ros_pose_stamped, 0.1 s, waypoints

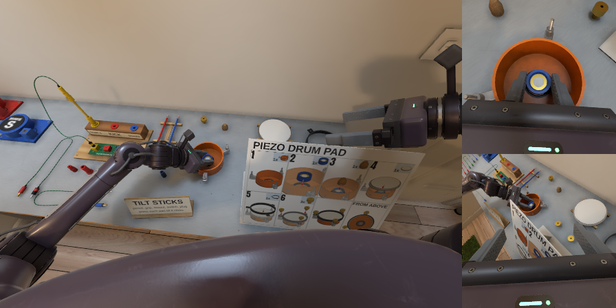R 335 -277 1137, 49 61 -62, 63 -74 -24, 110. L 491 30 830, 33 -61 -72, -88 -47 0, 38. Base. Camera 119 -11 1427, 53 -8 -84, -14 -99 0
right_pose: {position: {x: 0.3347, y: -0.2774, z: 1.1373}, orientation: {x: -0.861, y: -0.263, z: -0.359, w: 0.247}}
right_gripper: {position: 0.1100}
left_pose: {position: {x: 0.4908, y: 0.0296, z: 0.8296}, orientation: {x: 0.797, y: -0.476, z: 0.320, w: 0.190}}
left_gripper: {position: 0.0383}
base: {forward: 0.0000, left: 0.0000, turn_left: 0.000}

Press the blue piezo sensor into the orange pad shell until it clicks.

right_pose: {position: {x: 0.3352, y: -0.2772, z: 1.1372}, orientation: {x: -0.861, y: -0.263, z: -0.359, w: 0.247}}
left_pose: {position: {x: 0.4903, y: 0.0301, z: 0.8155}, orientation: {x: 0.796, y: -0.480, z: 0.312, w: 0.194}}
left_gripper: {position: 0.0253}
